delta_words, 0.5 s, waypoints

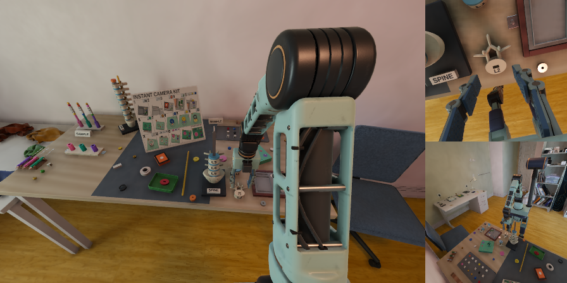R 126 604 449, 0 100 -1, 100 0 -3, 61. Base. Camera 702, 0 63 78, 100 0 0

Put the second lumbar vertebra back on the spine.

R down 57 tipaway 0
